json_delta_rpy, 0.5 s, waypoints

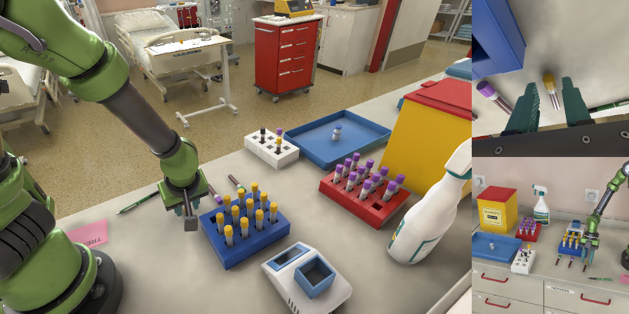R 258 88 27, 2 37 -93, -100 5 0, 32. Camera 184 -331 477, 37 70 -61, 86 -50 -5

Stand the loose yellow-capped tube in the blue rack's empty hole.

{"arm": {"position": {"x": -0.6, "y": 1.2, "z": -9.1}, "rotation": {"roll": -0.1, "pitch": 0.0, "yaw": -0.5}, "grip": 0.12}}
